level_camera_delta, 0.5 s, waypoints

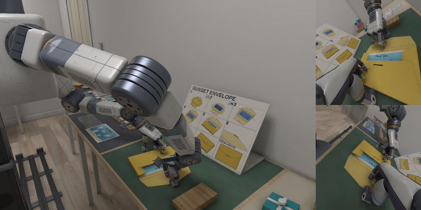R 34 548 666, -1 100 3, -40 -4 92, 11, tips 18 30 106, 17 67 109, 6 43 74, -10 40 66, -21 39 60. L -26 534 840, 10 99 -4, -92 11 38, 37, tips 15 -11 113, 15 -82 114, 6 -44 74, -10 -40 66, -21 -39 60. Base. Camera 547, -1 34 94, 100 2 0

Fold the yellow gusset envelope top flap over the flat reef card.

R503474492520508508499t499500500i501498499m500500501r500500500l500500500 L500501500500500501499t500500500i500499500m500500500r500500500l500500501 B500500500
